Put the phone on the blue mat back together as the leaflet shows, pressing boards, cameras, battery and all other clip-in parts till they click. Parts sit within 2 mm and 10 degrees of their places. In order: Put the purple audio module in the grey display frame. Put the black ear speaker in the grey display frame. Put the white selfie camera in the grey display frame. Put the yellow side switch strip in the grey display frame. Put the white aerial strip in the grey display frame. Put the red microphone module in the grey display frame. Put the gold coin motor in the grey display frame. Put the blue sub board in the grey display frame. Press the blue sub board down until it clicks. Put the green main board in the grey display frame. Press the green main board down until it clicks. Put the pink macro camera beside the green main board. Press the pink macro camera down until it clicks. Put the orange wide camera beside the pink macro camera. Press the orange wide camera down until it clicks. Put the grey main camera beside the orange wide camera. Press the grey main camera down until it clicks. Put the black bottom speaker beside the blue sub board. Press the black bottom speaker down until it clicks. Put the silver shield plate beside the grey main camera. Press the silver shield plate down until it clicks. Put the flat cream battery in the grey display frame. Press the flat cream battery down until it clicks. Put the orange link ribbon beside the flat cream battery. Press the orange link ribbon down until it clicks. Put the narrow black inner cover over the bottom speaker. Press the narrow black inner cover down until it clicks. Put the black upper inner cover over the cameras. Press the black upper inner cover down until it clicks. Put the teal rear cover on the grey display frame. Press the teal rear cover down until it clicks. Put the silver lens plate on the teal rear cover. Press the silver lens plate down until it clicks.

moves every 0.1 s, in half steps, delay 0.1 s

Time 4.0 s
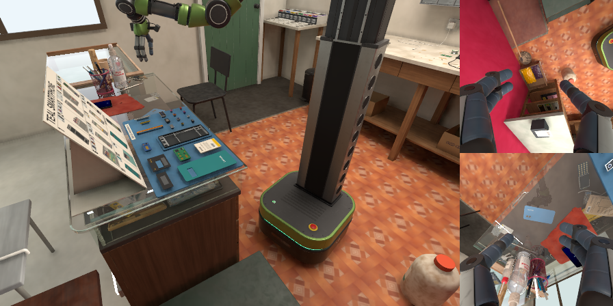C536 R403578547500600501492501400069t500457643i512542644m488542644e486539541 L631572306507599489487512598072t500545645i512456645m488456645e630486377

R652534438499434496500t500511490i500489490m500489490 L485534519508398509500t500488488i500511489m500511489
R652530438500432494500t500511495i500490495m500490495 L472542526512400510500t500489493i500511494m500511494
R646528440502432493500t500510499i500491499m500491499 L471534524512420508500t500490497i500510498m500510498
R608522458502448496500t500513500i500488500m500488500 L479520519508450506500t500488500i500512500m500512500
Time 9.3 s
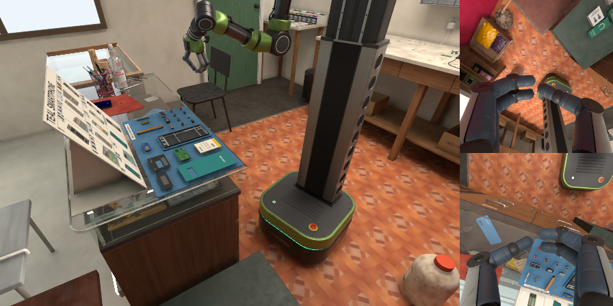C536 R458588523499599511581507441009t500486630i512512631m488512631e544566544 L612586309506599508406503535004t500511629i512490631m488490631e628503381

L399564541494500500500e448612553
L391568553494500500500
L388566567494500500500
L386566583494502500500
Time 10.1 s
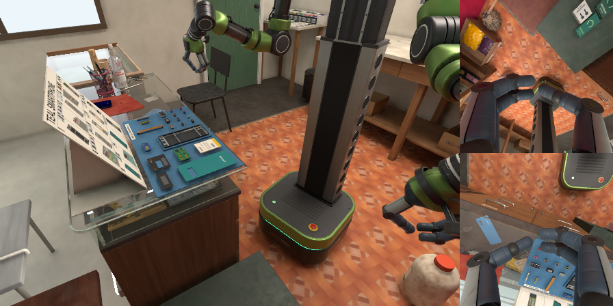C536 R458588523499599511581507441009t500486630i512512631m488512631e544566545 L578606331507600502407505536004t500511629i512490631m488490631e614540407

L418532642497500506500
L431524644497502506500
L443516642
L454508639500502506500
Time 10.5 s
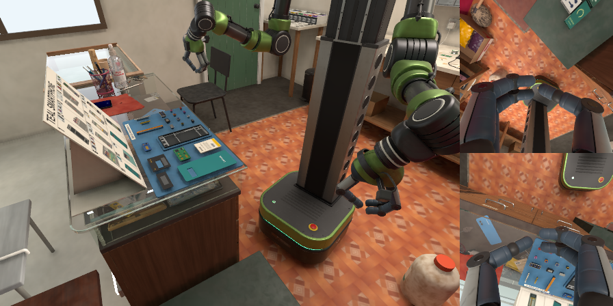C536 R458588523499599511581507441009t500486630i512512631m488512631e544566545 L566611353504600500407504536004t500511629i512490631m488490631e613554427

L464502630500502506500
L473496619
L482494605500500506500
L489492589501500504500
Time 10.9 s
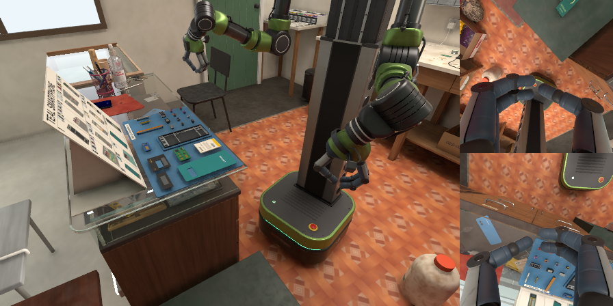C536 R458588523499599511581507441009t500486630i512512631m488512631e544566545 L561611371502600499407502537004t500511629i512490631m488490631e615560440

L494492571
L496494549
L499496531501502501500
hold
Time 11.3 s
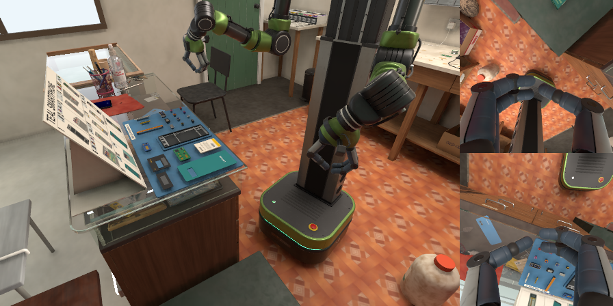C536 R458588523499599510581507441009t500486630i512512631m488512631e544566544 L560610382501600500407501537004t500511629i512490631m488490631e619563450

hold
L501498501
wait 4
L503498503
hold
hold
hold
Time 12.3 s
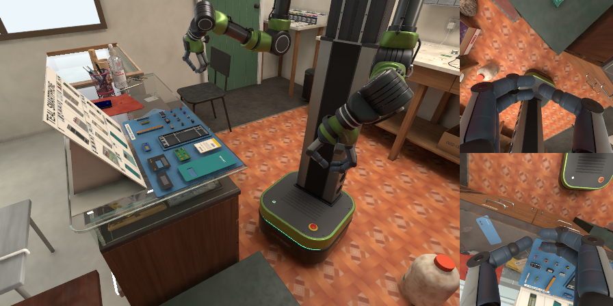C536 R458588523499599510581507441009t500486630i512512631m488512631e544566545 L560610383500600500407500537004t500511629i512490631m488490631e619563451

R499492496505486493500
R499488484509470486500
R522510461514446482500
R550540436515428484500
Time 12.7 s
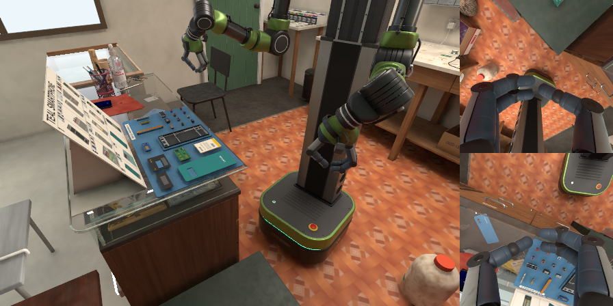C536 R458588521503599514588504452009t500486630i512512631m488512631e542565543 L560610383500600500407500537004t500511629i512490631m488490631e619563451

R579562409515416487500
R600566390513412491500 L503498500
R628570403502416496500
R655574426489422497500
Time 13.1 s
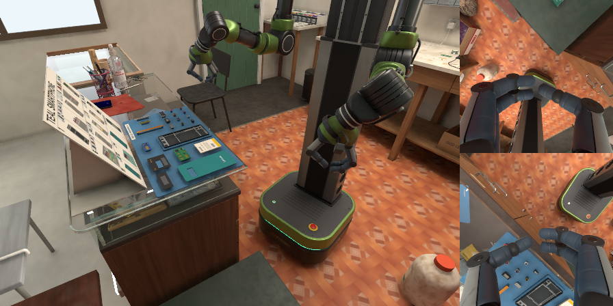C536 R469596508501597523600501491009t500486630i512512631m488512631e549566546 L560610383500600500407500537004t500511629i512490631m488490631e619563451

R676568461475432496500 L501498501
R685556486466440493500
R670536505466450490500
R644522512468462489500
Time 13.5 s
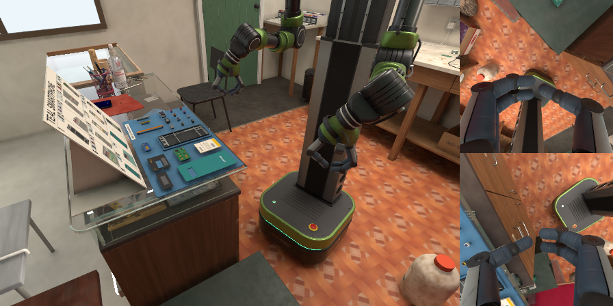C536 R499607500497599510595500531009t500486630i512512631m488512631e568563570 L560610383500600500407500537004t500511629i512490631m488490631e619563451

R594508511478476490500
R552502507
hold
hold
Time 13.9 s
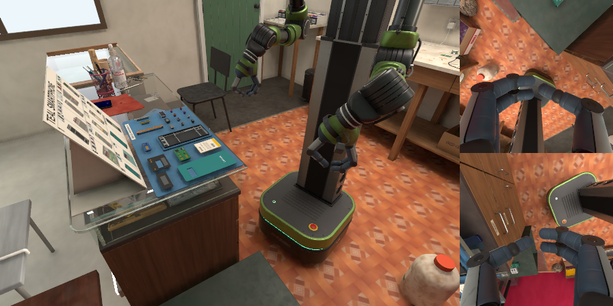C536 R510609502500600501591500541009t500486630i512512631m488512631e573558580 L560610383500600500407500537004t500511629i512490631m488490631e619563451

hold
hold
hold
hold
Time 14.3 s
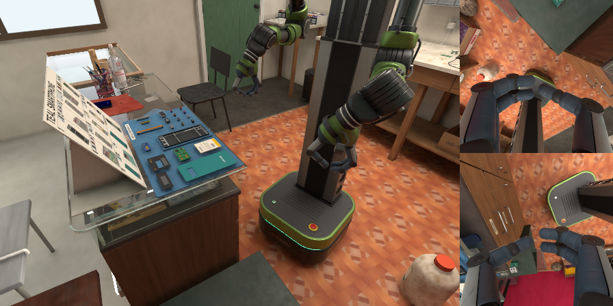C536 R511609501500600500591500541009t500486630i512512631m488512631e574558581 L560610383500600500407500537004t500511629i512490631m488490631e619563451

R503500500
hold
hold
hold
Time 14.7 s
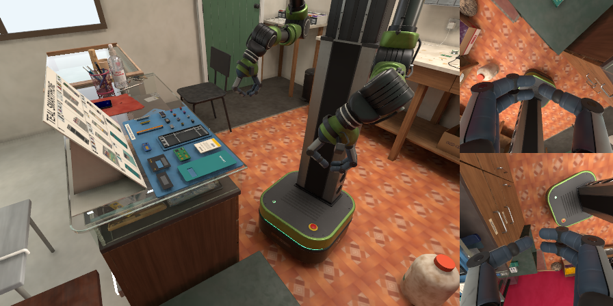C536 R511609501500600500591500541009t500486630i512512631m488512631e573558581 L560610383500600500407500537004t500511629i512490631m488490631e619563451

hold
B502498500
B509493500
B519485499
B530476499
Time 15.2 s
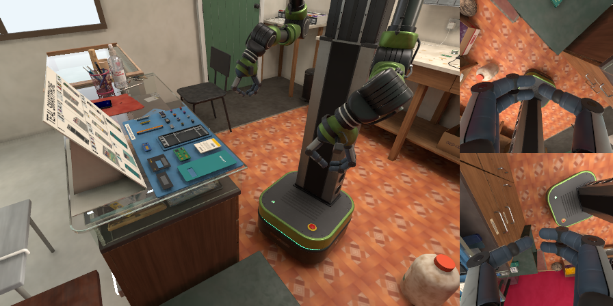C536 R508608501500600500591500541009t500486630i512512631m488512631e569558581 L557609382499600500407499537004t500511629i512490631m488490631e614563450

B539469499
B546463499
B550460498
B552458498
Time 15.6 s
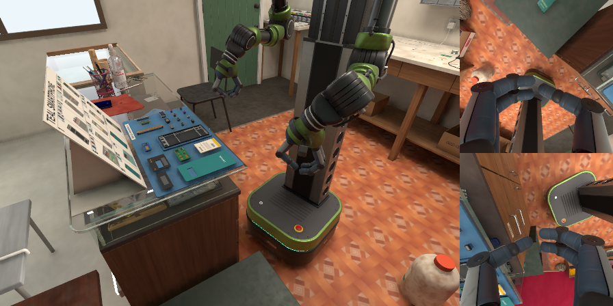C536 R484609499500600500591500540009t500486630i512512631m488512631e547558579 L532610380500600500407500538004t500511629i512490631m488490631e591563448

B552458498
B550459498
B545463498
B539469499
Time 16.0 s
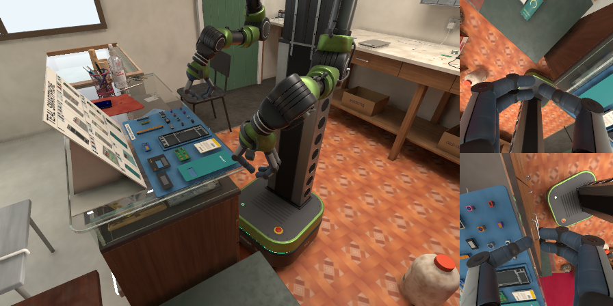C536 R460609497500600500592500540009t500486630i512512631m488512631e526558577 L508610378500600500408500538004t500511629i512490631m488490631e571563446

B531475499
B521483499
B511491499
hold
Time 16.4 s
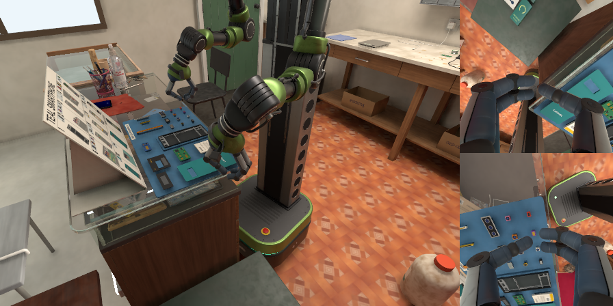C536 R444609497501600500592499540009t500486630i512512631m488512631e509558576 L492610377501600500408501538004t500511629i512490631m488490631e553563445

hold
hold
hold
hold
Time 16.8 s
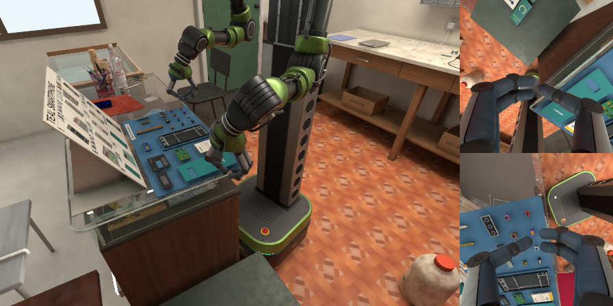C536 R446608497500600500592500540009t500486630i512512631m488512631e509558576 L493610377500600500408500538004t500511629i512490631m488490631e552563444

hold
hold
R503498503
hold
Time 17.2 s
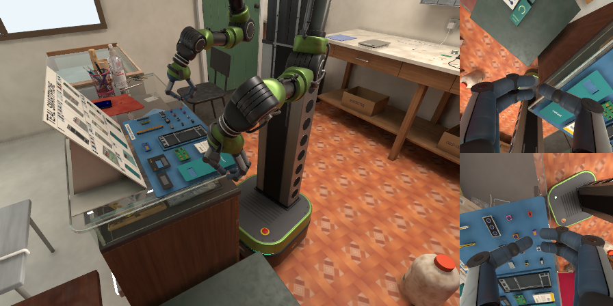C536 R445609496500600500592500540009t500486630i512512631m488512631e508558576 L492610377500600500408500538004t500511629i512490631m488490631e552563444

hold
hold
hold
hold
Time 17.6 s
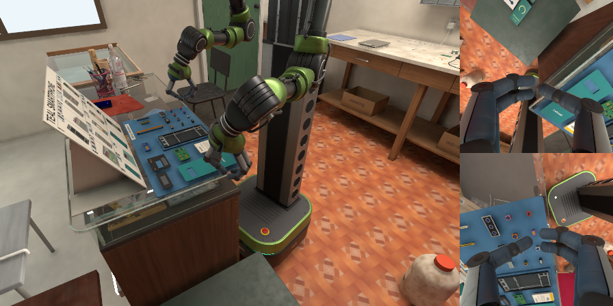C536 R445609496500600500592500540009t500486630i512512631m488512631e508558576 L493610377500600500408500538004t500511629i512490631m488490631e552563444

hold
hold
hold
R505502485498502504500
